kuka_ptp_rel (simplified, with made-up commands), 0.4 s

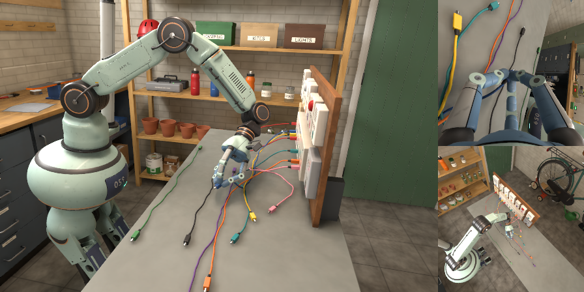R joints -8 44 88 134 -78 24, 474 -112 73, -28 -74 -61, -92 2 40, 4, tips 0 -13 146, 3 2 145, -12 8 146. Torso joints 291. Base. Camera 621 -855 477, -19 91 -36, 98 22 3

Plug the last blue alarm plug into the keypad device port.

PTP_REL {A1 -9.84, A2 -5.96, A3 3.01, A4 -2.88, A5 -0.53, A6 -4.18}
GRIP(0.0)
